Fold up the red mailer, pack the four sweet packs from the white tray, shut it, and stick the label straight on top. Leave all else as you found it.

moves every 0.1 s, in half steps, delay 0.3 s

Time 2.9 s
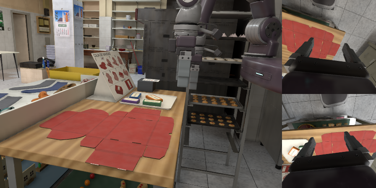C515 R554547461501600500484500401094e581426466 L530532402501600500485500401094e574421390

B508517485
B504509492
hold
hold
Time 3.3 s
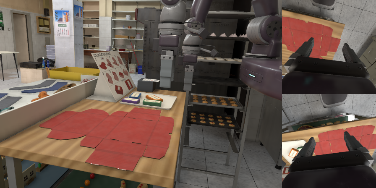C515 R549547455501600500476500403094e576426457 L520532398501600500477500403094e561421382

hold
hold
hold
R489530531499500497460 L494536490499500497460
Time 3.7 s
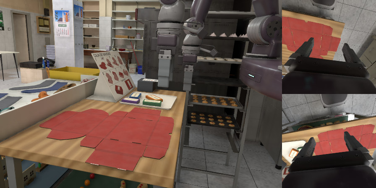C515 R549547455500600500475500403094e575425456 L519532398501600500476500403094e560421380

R479560562499500495460 L490574482500500496460
R473572577499500495460 L484588484499500495460
R473572577499500495460 L485586482498500496460
R476572574501500494463 L489586479499502497460
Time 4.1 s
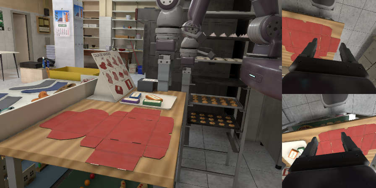C515 R548552460502600499475500403061e572428458 L519538397502600500476500403058e557423381

R478570573501500494500 L490586478499500497476
R476570572500500496500 L487584478499500497500
R476572567502500497500 L486586480498500496500
R487572541 L490584482498500496500
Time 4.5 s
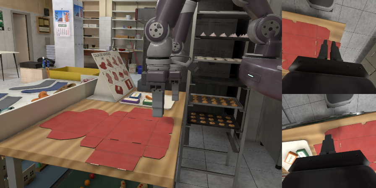C515 R541568476508600497475499403000e559443470 L515557393507600499475500403000e543436383

R496566514502500501500 L491580483
R500544500 L496570491500500500500
R502522497 L502560497
R503514499 L503540499
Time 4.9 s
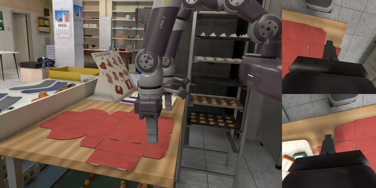C515 R537584487511599497475500403000e552459481 L512576389510599497476500403000e531452383

R502514501 L502522501
L500514500
R502512501 L499514502
L499508502
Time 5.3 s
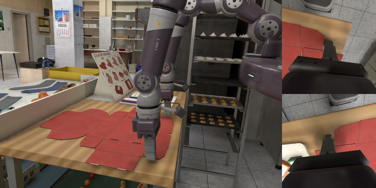C515 R537589487510599498475500403000e550466481 L511588388511599497476500403000e526464383

hold
hold
R496506495 L500504504
R492500490 L500500504
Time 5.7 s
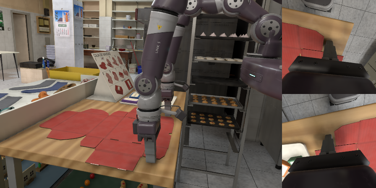C515 R537589487509600498475500403000e550466481 L511589388510599497476500403000e526466383

R492498490 L500500507
R497498493 L503500511
R501498491 L506500510
R502498489 L507500509
R500500493 L507500509
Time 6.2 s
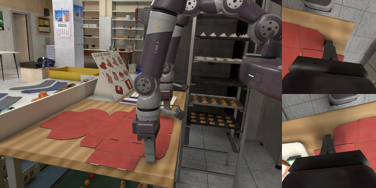C515 R536589486510599498475501403000e550466480 L511589389510599497476499403000e526466384

R500498496 L504498509
R500496496 L503496507
R500490493 L503490507
R500474488 L504474509
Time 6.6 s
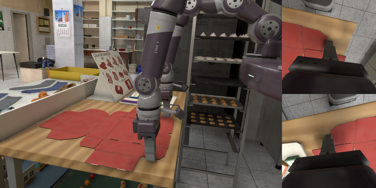C515 R535589485510599498475501403000e550466479 L512589390510599497476500403000e526466385

R499462483 L503460514
R497454475 L507454523
R495458474 L506458525
R497492501 L496492502
